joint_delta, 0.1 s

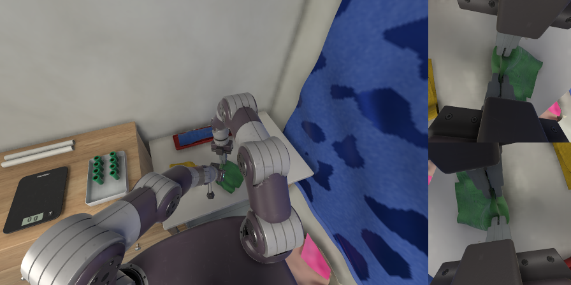R joints 5 47 30 73 -4 45 -143, 449 -238 61, -25 -3 -97, 61 78 -18, 2. L joints -47 23 87 36 -62 -5 74, 395 -198 55, 34 -48 -81, -63 -76 18, 7. Torso joints 737. Base. Head -20 52. Camera 13 -27 828, 58 -21 -79, -34 -94 0

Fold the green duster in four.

R482536486467495521523498 L525518503490496474489497 B500500500
